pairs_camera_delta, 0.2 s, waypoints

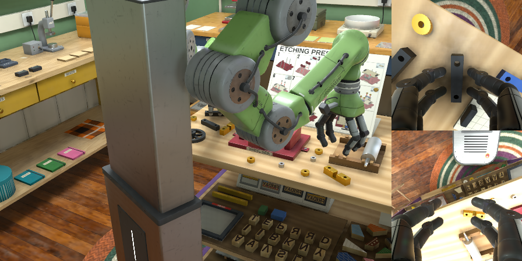R 375 35 1118, 4 90 43, -61 -32 73, 48, tips 18 -32 146, 18 32 147, -18 32 146, -18 -32 147. L 82 -84 1761, 3 90 43, 10 -43 90, 33, tips 18 24 146, 18 -25 146, -18 -25 146, -18 25 146. Base. Camera 715, -4 -90 -43

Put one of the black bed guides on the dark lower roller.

R: position x=+0 y=+0 z=+0 grip=+1 thumb thumb_x=+0 thumb_y=-1 thumb_z=+0 index index_x=+0 index_y=+0 index_z=+0 middle middle_x=+0 middle_y=+0 middle_z=+0 ring ring_x=+0 ring_y=+0 ring_z=+0 | L: position x=+1 y=+5 z=+3 rotation rx=+0.1 ry=+0.0 rz=-0.1 grip=-9 thumb thumb_x=+0 thumb_y=-5 thumb_z=+0 index index_x=+0 index_y=+5 index_z=+0 middle middle_x=+0 middle_y=+5 middle_z=+0 ring ring_x=+0 ring_y=-4 ring_z=+0 | base forward=+0 left=+0 turn_left=+0.0
